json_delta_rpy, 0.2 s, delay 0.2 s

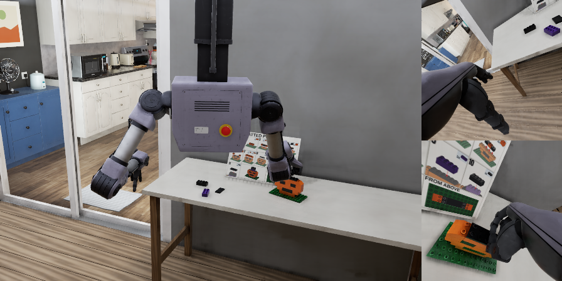R 544 -466 104, -1 0 -100, 65 -76 0, 0, tips 17 39 104, 21 51 103, 5 44 71, -11 40 63, -27 38 57. L 334 347 148, 0 0 -100, -100 0 0, 96, tips 15 12 123, 26 -105 124, 5 -106 125, -16 -106 122, -40 -102 103. Base. Camera -1423 40 929, 95 -3 -30, -2 -100 2

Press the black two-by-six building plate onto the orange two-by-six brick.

{"right": {"position": {"x": 7.1, "y": -2.7, "z": 14.2}, "rotation": {"roll": -0.5, "pitch": -0.8, "yaw": 0.0}, "middle": {"middle_x": 0.0, "middle_y": 0.0, "middle_z": -2.2}, "ring": {"ring_x": 0.0, "ring_y": 0.0, "ring_z": -1.3}, "little": {"little_x": 0.0, "little_y": 0.0, "little_z": -1.0}}}
